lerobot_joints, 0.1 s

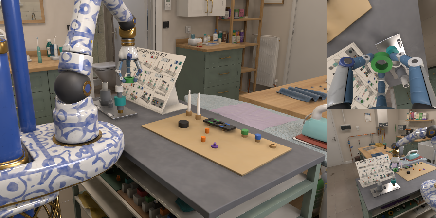R joints -36 20 3 99 -1 60 -84, 412 283 181, 1 0 -100, -56 83 0, 42, tips 0 -28 146, 25 15 146, -26 15 146. Torso joints 585. Base. Camera -250 -947 503, 54 78 -32, 82 -57 0
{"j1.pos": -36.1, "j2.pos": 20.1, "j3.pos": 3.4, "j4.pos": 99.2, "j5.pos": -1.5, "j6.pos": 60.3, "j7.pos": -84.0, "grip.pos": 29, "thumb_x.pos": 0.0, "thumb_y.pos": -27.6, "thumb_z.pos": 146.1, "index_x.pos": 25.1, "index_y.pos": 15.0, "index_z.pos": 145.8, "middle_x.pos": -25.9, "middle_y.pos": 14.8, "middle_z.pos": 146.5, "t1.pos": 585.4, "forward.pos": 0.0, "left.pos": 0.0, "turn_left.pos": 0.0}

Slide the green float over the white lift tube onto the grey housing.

{"j1.pos": -41.2, "j2.pos": 25.2, "j3.pos": 5.7, "j4.pos": 90.4, "j5.pos": -2.7, "j6.pos": 63.7, "j7.pos": -79.7, "grip.pos": 19, "thumb_x.pos": 0.0, "thumb_y.pos": -15.9, "thumb_z.pos": 141.6, "index_x.pos": 10.2, "index_y.pos": 6.8, "index_z.pos": 139.8, "middle_x.pos": -9.3, "middle_y.pos": 5.2, "middle_z.pos": 139.6, "t1.pos": 585.5, "forward.pos": 0.0, "left.pos": 0.1, "turn_left.pos": 0.0}
